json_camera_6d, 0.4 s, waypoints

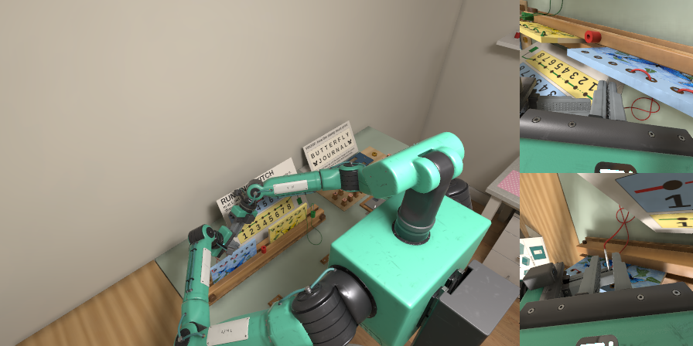R -107 245 1419, -43 87 24, 63 10 77, 18. L -97 287 1398, 52 31 80, -57 82 5, 3. Base. Camera 1279, -5 -75 -66
{"right": {"position": [-0.107, 0.245, 1.419], "rotation": [-0.639, -0.486, 0.596, 0.635, 0.105, 0.765], "gripper": 0.018}, "left": {"position": [-0.097, 0.287, 1.398], "rotation": [0.641, 0.480, -0.599, -0.568, 0.821, 0.050], "gripper": 0.003}, "base": [0.000, 0.000, 0.000]}

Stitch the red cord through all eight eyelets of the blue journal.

{"right": {"position": [-0.115, 0.265, 1.424], "rotation": [-0.631, -0.482, 0.607, 0.641, 0.117, 0.759], "gripper": 0.018}, "left": {"position": [-0.097, 0.287, 1.398], "rotation": [0.641, 0.480, -0.600, -0.568, 0.821, 0.050], "gripper": 0.000}, "base": [0.000, 0.000, 0.000]}
